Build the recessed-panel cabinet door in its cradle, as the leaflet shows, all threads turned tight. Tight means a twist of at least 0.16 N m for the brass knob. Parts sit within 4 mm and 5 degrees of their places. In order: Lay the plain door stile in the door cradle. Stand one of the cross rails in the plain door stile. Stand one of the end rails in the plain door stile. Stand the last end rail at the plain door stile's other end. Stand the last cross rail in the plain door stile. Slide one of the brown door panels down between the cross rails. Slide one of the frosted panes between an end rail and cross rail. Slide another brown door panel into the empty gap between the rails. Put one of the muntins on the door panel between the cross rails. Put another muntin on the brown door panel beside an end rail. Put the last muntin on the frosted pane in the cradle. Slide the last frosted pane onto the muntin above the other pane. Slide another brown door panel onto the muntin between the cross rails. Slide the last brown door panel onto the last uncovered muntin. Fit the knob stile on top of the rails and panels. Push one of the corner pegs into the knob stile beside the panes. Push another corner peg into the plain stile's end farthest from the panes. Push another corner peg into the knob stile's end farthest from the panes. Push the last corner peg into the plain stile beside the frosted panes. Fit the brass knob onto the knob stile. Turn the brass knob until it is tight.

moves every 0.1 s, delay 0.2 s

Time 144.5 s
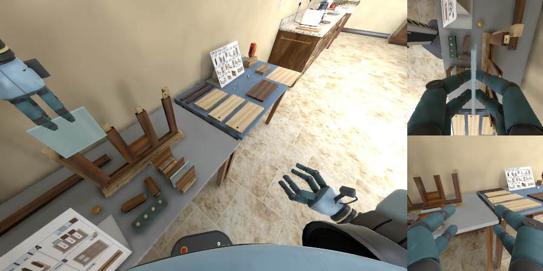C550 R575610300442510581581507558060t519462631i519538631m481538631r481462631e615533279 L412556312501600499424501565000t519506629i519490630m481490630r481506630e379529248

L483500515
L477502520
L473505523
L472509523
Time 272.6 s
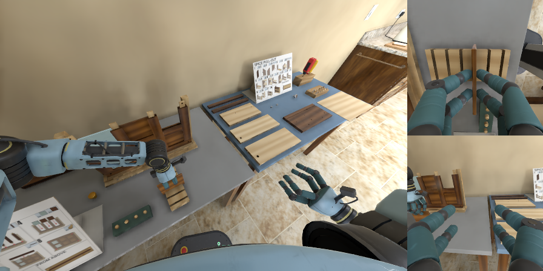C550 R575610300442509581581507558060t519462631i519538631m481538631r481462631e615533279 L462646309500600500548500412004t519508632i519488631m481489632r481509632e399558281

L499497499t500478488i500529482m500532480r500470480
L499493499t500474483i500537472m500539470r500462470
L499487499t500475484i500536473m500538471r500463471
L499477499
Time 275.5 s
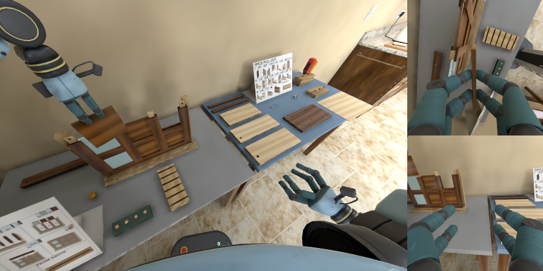C550 R575610300442510581581507558060t519462631i519538631m481538631r481462631e615533279 L417568328502600501570499428000t519506630i519490630m481491631r481507631e384532260

B505489451
B507487440
B508485434
B507484432
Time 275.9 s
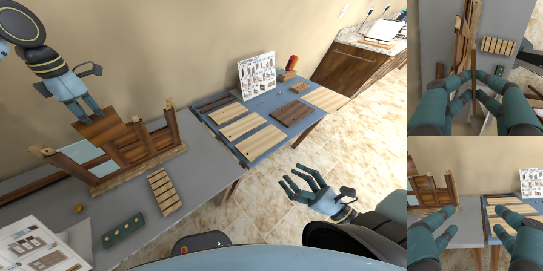C550 R575610300442510581581507558060t519462631i519538631m481538631r481462631e614533281 L417569328502600501570499428000t519506630i519490630m481491631r481507631e383532257

B507485435
B506488444
B504491457
L497500498500500500500 B503494472
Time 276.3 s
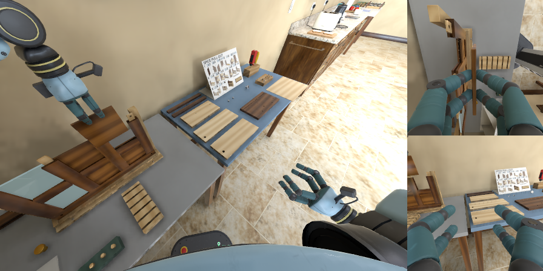C550 R575610300442510581581507558060t519462631i519538631m481538631r481462631e613533280 L417568327502600501570499428000t519506630i519490630m481491631r481507631e382532256

hold
hold
hold
hold
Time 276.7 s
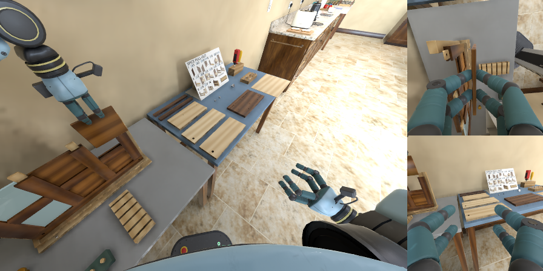C550 R575610300442509581581507558060t519462631i519538631m481538631r481462631e615533279 L416568327502600501570499428000t519506630i519490630m481491631r481507631e383532260

hold
hold
hold
hold
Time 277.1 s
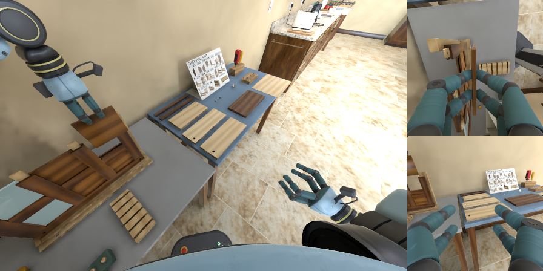C550 R575610300442510581581507558060t519462631i519538631m481538631r481462631e615533279 L417568328502600501570499428000t519506630i519490630m481491631r481507631e384532260

hold
L495496499501499500500
L489492499501497500500
L481485500501496501500
L475481501500494501500
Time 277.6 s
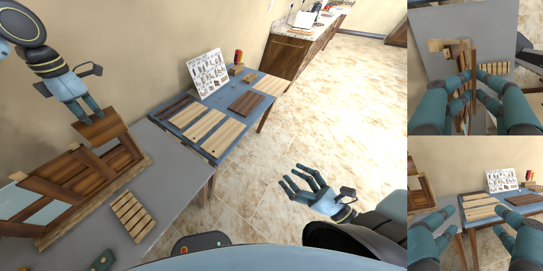C550 R575610300442510581581507558060t519462631i519538631m481538631r481462631e615533279 L416568328502600501570499428000t519506630i519490630m481491631r481507631e384532260

L471481502500494502500
L471485503500494502500
L476492503500495502500
L483499503
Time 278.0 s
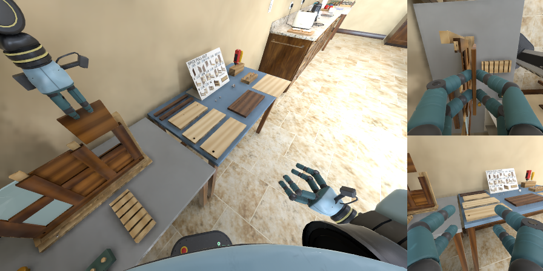C550 R575610300442510581581507558060t519462631i519538631m481538631r481462631e615533279 L409563328501600501574500433000t519506630i519490630m481491631r481507631e383531259

L490505502
L495507501t500478487m500538471r500463470
hold
hold
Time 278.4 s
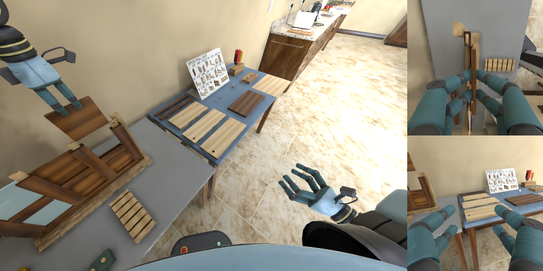C550 R575610300442510581581507558060t519462631i519538631m481538631r481462631e615533279 L402562330500600501577501436000t519506630i519490630m481491631r481507631e383531259

hold
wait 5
L499499499
L498500501
L496500502
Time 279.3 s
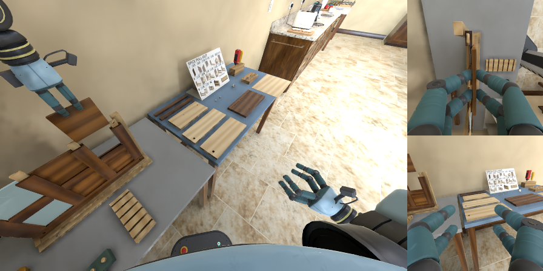C550 R575610300442510581581507558060t519462631i519538631m481538631r481462631e615533279 L402563330499600501577501436000t519506630i519491630m481491631r481507631e383532259

L495501503499501501500
L494500503
L494500503
L494500503
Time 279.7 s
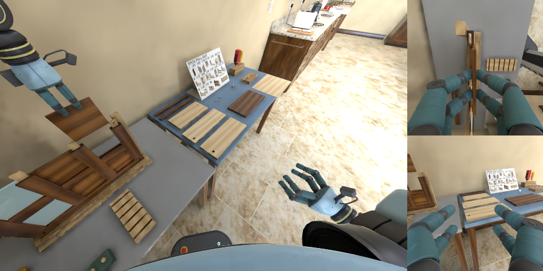C550 R575610300442510581581507558060t519462631i519538631m481538631r481462631e615533279 L401563331499600501577501436000t519506630i519491630m481491631r481507631e384532260

L494501503
L494501503500501501500
L495502502
L497503501
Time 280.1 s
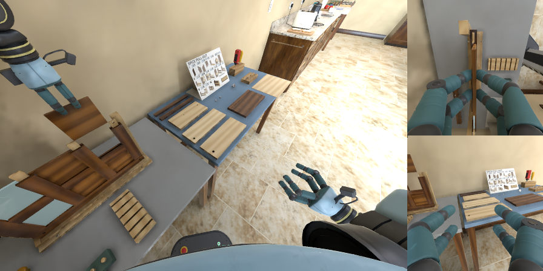C550 R575610300442510581581507558060t519462631i519538631m481538631r481462631e615533279 L398564333498600500576501435000t519506630i519491630m481491631r481507631e384531261

L499505499501500500500
L500506499
L500507498
L500507498
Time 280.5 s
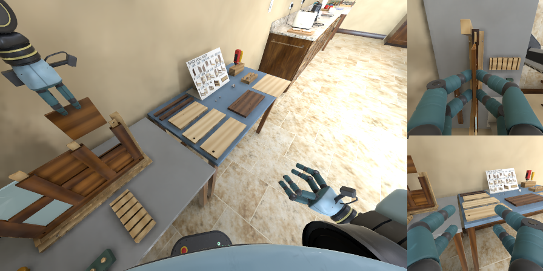C550 R575610300442510581581507558060t519462631i519538631m481538631r481462631e615533279 L398565333498600500576502435000t519506630i519491630m481491631r481507631e384532261

L500507499
L500506499
L500506499t499478488i500537472
L500506499
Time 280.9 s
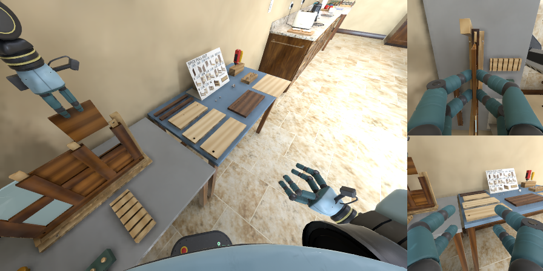C550 R575610300442510581581507558060t519462631i519538631m481538631r481462631e615533279 L398568333498600501576502435000t519506630i519491630m481491631r481507631e384533261

L500507499
L500507498
L500507498e500498500
L500506498
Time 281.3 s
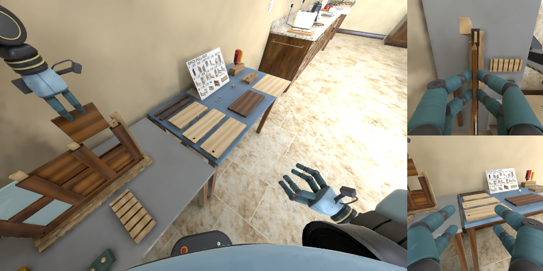C550 R575610300442510581581507558060t519462631i519538631m481538631r481462631e615533279 L398570333498600501576502435000t518507630i519491630m481491631r481507631e383534260

L500506499
L500507499
L500507499
L499507498
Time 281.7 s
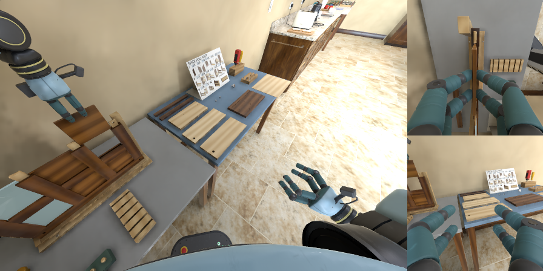C550 R575610300442510581581507558060t519462631i519538631m481538631r481462631e615533279 L398572333498600501576502435000t518507630i519491630m481491631r481507631e383534260

hold
hold
L500500499
hold
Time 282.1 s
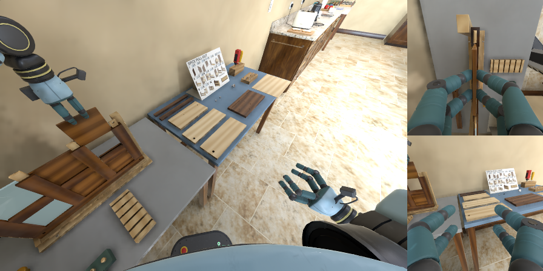C550 R575610300442510581581507558060t519462631i519538631m481538631r481462631e615533279 L397575333498600501576502435000t518507630i519491630m481491631r481507631e383535259

hold
L500503499t500482491i500531479m500533478r500468476
L500508498t500485493i500527483m500529482r500472481
L500515498t500488495i500524486m500526485r500475484
L500522498t500489496i500522488m500523487r500477486
L500527499t500490496i500520489m500522488r500478487
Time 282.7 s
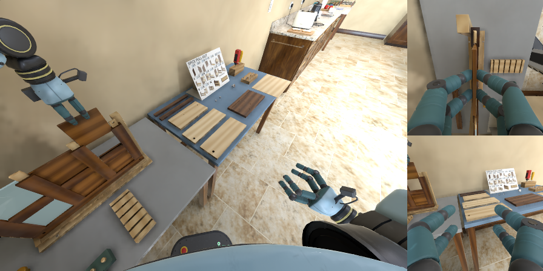C550 R575610300442510581581507558060t519462631i519538631m481538631r481462631e615533279 L398576333498600501576502435000t518507630i519491630m481491631r481507631e382535259

L500531499t500491496i500518490m500520489r500480488
L499532498m500519490r500480489
L499532498i500517491r500481489
L500529498t500492497m500518491r500481490
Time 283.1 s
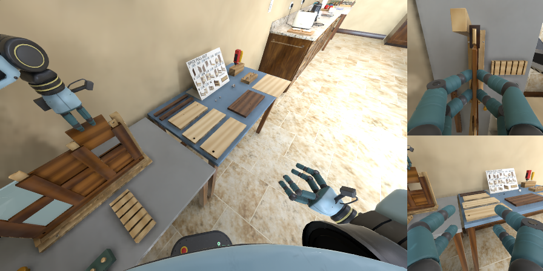C550 R575610300442510581581507558060t519462631i519538631m481538631r481462631e615533279 L398584333498600501576502435001t519507631i519491630m481491631r481507631e381538259

L500525499i500516492r500482490
L500519499500500500500
L500514498
L500510498m500517492
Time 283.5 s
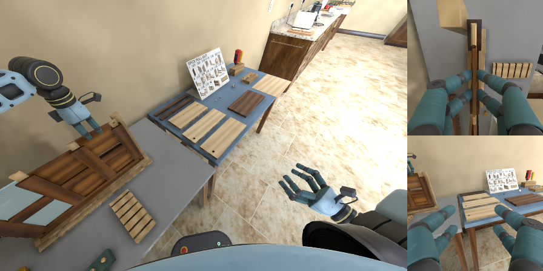C550 R575610300442510581581507558060t519462631i519538631m481538631r481462631e615533279 L398594333498600501576502435001t519508631i519490630m481491631r481508631e380542258

L499508498
L499506499i500515492
L500504499
L500502499
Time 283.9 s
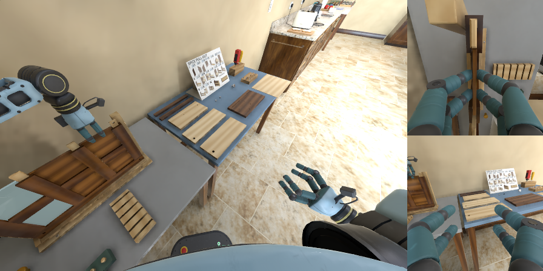C550 R575610300442510581581507558060t519462631i519538631m481538631r481462631e615533279 L398599333498600501576502435001t519508631i519490630m481491631r481508631e380543258

hold
hold
L499500499
hold
